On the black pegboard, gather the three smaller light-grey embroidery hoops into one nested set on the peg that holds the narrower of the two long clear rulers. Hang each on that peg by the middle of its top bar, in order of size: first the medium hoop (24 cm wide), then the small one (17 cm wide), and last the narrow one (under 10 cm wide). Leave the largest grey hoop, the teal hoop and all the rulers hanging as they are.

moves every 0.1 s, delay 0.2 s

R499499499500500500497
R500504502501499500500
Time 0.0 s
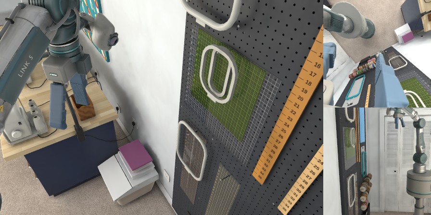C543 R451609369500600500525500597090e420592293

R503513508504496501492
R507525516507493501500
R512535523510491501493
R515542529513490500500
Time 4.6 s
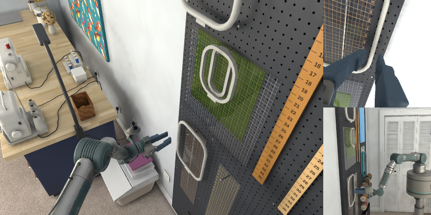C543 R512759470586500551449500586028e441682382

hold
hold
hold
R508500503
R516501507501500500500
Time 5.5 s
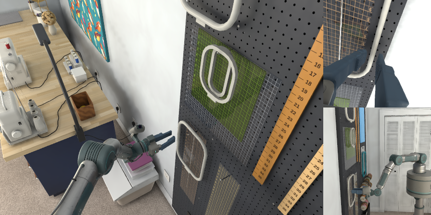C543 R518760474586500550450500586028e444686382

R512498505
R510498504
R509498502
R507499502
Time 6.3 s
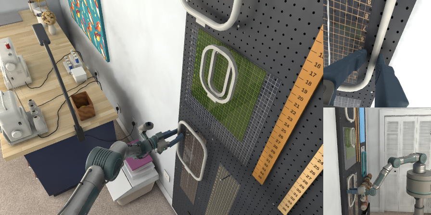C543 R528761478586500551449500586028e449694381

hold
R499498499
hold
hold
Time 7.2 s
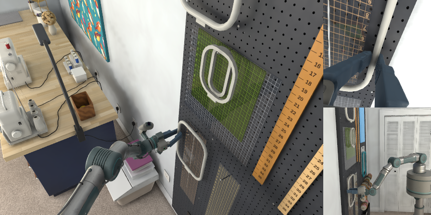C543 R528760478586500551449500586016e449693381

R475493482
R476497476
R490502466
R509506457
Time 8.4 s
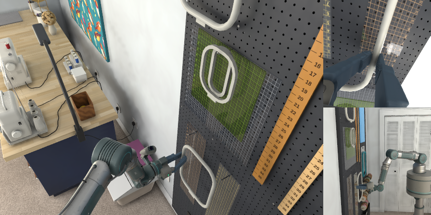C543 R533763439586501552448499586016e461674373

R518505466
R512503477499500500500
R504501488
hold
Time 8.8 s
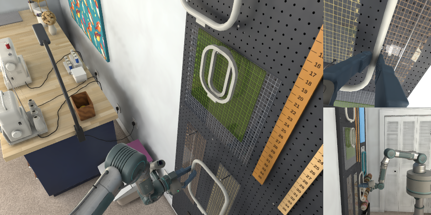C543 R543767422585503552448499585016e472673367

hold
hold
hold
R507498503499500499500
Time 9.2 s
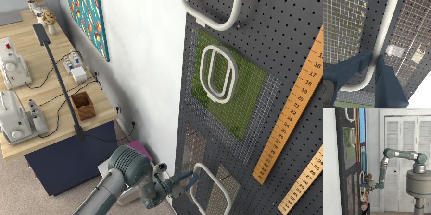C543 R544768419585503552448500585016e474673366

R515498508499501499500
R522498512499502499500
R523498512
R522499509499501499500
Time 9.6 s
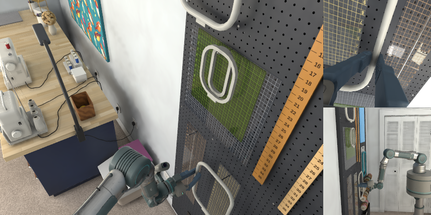C543 R549768421586503552448500586016e475674365

R519501506
R516503504
R514503503
R510505502499500500500
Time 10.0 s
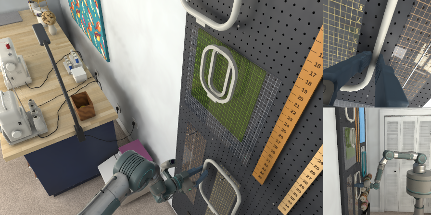C543 R558769425586502550450501586016e478678364

R506505501
R502502500
R500499499
hold
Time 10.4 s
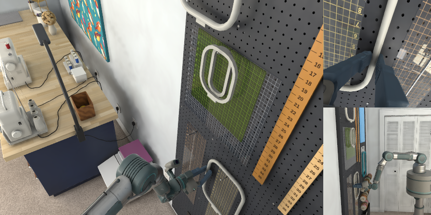C543 R562771426586503550450501586016e480682363

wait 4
R498497499
hold
hold
hold
R499498499500500500510
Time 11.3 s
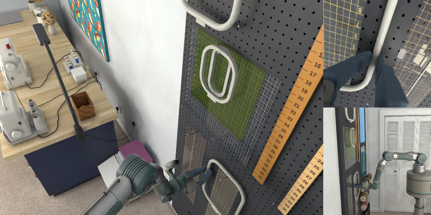C543 R562771426586503550450501586016e480682363

hold
hold
hold
R497499498
R489499494
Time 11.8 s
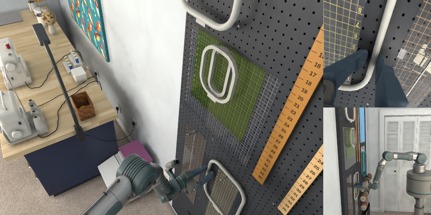C543 R562771426586503550450501586026e480682363

R479499489
R468499483499500502500
R461497479498500504500
R460487480498500505500
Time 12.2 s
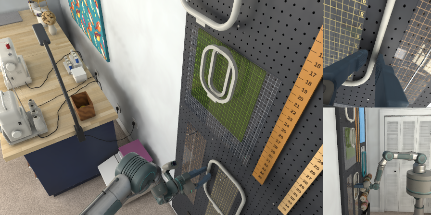C543 R557771423586503550450501586026e479681363

R465474485498500505497
R476457495498500505500
R486446504498500504500
R492439510498500503500
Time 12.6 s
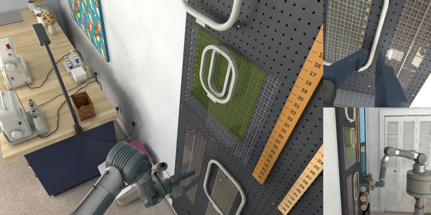C543 R542765416586511551449500586026e473668365

R493439511498500502500
R493439510498500502500
R493439510499500502500
R493439510499500502500
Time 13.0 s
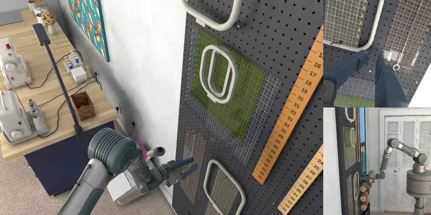C543 R539742420585516550449500586023e465645359

R493439510500500501497
R493439510
R493439510
R493438510501500499500
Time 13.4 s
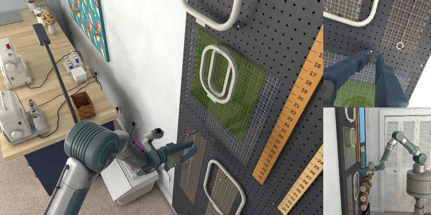C543 R537718425585519550449500586020e456627350

R493438509501500498500
R493439509501500497500
R492439510501500497500
R492439510502500497500
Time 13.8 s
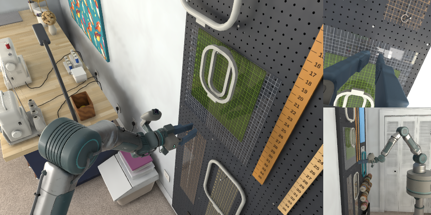C543 R535694429585517550449500586020e448615340

R492438510503500497500
R493438509503500496500
R492438510502500496500
R493438509502500495500
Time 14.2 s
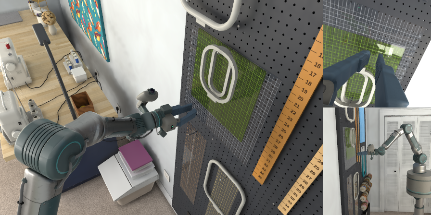C543 R533670433586513550449500586020e441607332

R492438509503500495500
R492440509504500495500
R492444509503500495500
R494456506502500496500
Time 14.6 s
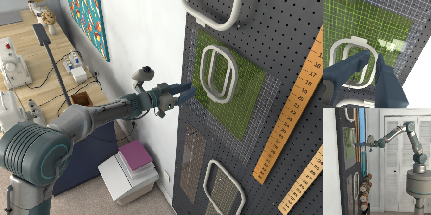C543 R530646438586506550450500586020e437603327

R496469504502500497500
R497484501
R498493500
hold
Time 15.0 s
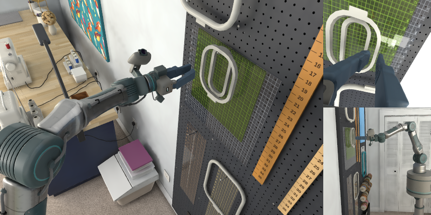C543 R529630441587500550450500587020e435602325

hold
hold
hold
R498499498
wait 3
R504499504
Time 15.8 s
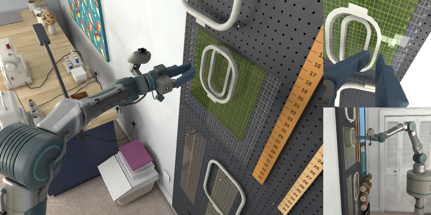C543 R529630440587500550450500587020e435602324

R511500510
R517501514
R518499513
R516498510
R512497507
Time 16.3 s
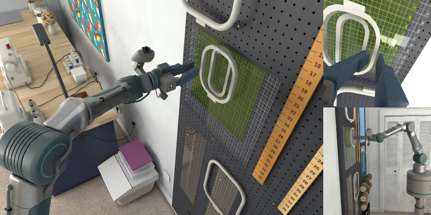C543 R533631444587500550450500587020e437604328

R509497504
R508498503
R507499502
R507498502
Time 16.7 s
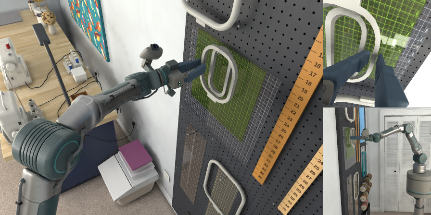C543 R539631448587500550450500587020e441607332

R503498500
hold
hold
R498498499500500500481
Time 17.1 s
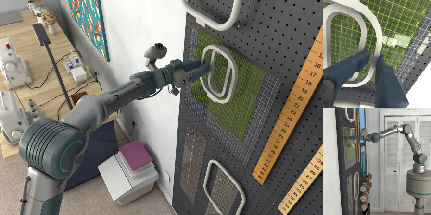C543 R543631449587500550450500587020e442609334

hold
hold
hold
hold
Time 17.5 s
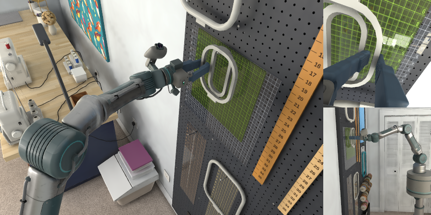C543 R543631449587500550450500587015e442609334

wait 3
R496498498
R494496496
R491492494
R487488492
R480488488500500499500
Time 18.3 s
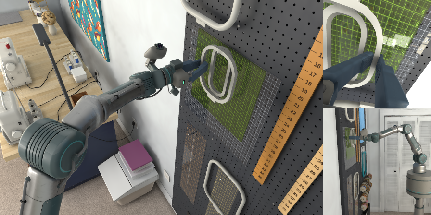C543 R542631449586500550450500586011e442608333

R475493484
R478510481
R486528481
R497545484
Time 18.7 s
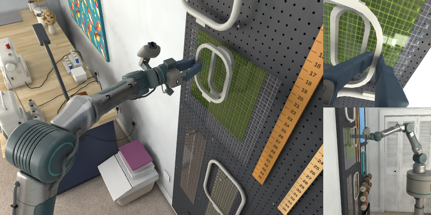C543 R536627445586500550450500586011e438604328

R505552486
R509556486
R509555485
R508554485
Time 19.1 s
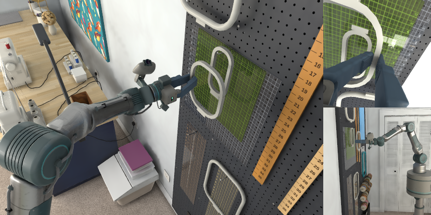C543 R533643438586499551449500586011e438604327

R507555486
R508555486
R508555486499500500500
R508554486
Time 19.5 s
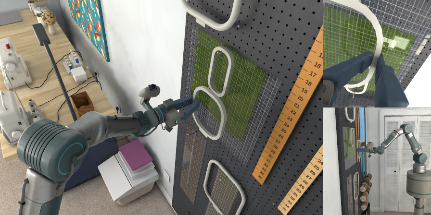C543 R537665433586499551449500586011e443608333

R507554485
R507554485
R507554485500500500500
R507555485
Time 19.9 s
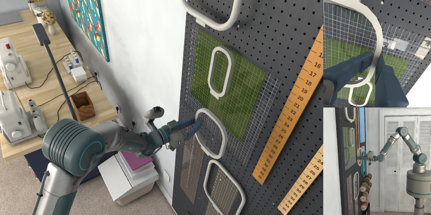C543 R541688427586500551449500586011e451616341

R507555485
R507554486
R507554486
R506554486500499500500
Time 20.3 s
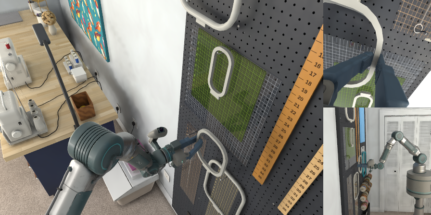C543 R544711422586500551449500586011e460628349

R506554485
R507554484
R507554485
R506552486499499500500
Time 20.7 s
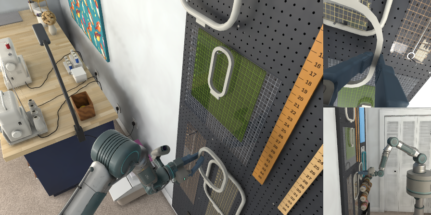C543 R548733416586500552448500586011e470644355

R505548487
R504537489
R502525492
R500511496
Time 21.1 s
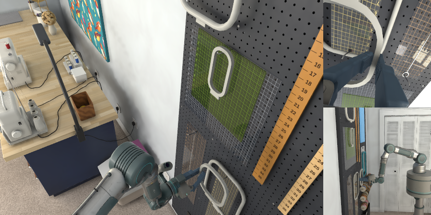C543 R551755411585500553447500585011e479662358

hold
hold
hold
hold
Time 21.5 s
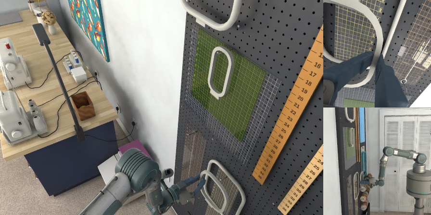C543 R551762409585500553447500585011e481669359

hold
R499498500
hold
hold
R499498499
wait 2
R505498503
R512499507500501499500
R518500510500502499500
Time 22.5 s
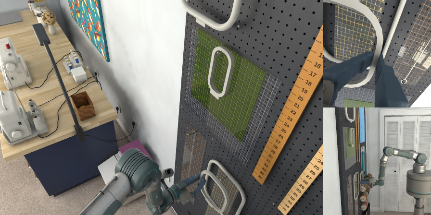C543 R552762409585500553447500585011e481669359

R519501511500502500500
R517501510
R514502508
R510504506
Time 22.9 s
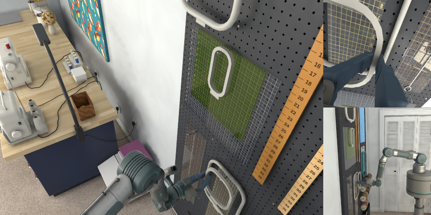C543 R559763414586500551449500586011e482672359

R508505504
R505505503
R503504502
hold
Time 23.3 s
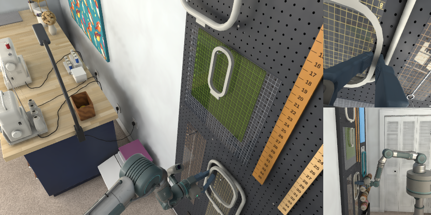C543 R564765416586500551449500586011e484675358

R500499500
hold
R499498499
hold
